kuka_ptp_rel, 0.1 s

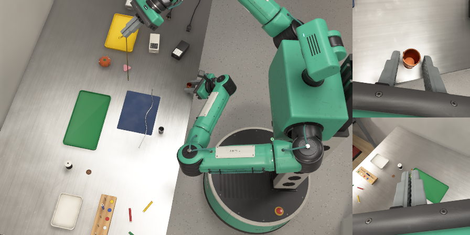R joints 119 30 -81 84 -91 65 28, 706 -62 521, 69 44 -58, 54 -84 0, 3. L joints 74 1 -102 115 -156 84 91, 446 -174 15, 63 -36 -69, -49 -87 0, 35. Torso joints 598. Camera 615 834 1686, -6 -45 -89, -100 -1 7

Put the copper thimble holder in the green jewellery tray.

R: GRIP(6.0)
L: PTP_REL {A1 0.22, A2 0.02, A3 0.29, A4 0.24, A5 0.32, A6 0.24, A7 -0.10}
